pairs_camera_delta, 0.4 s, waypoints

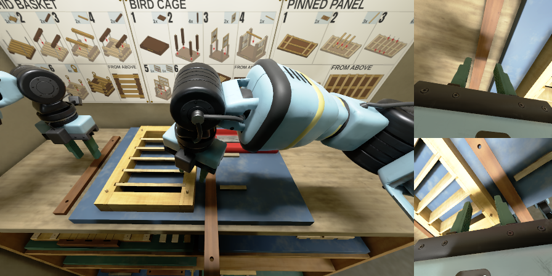R -34 81 362, -10 65 75, 90 39 -22, 44. L -357 48 451, 0 78 63, 100 1 -1, 44. Base. Head -1 40. Camera 386, 0 -77 -64

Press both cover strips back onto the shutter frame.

R: position x=+45 y=+28 z=-24 rotation rx=-8.2 ry=-14.2 rz=-21.2 | base forward=+0 left=+0 turn_left=+0.0
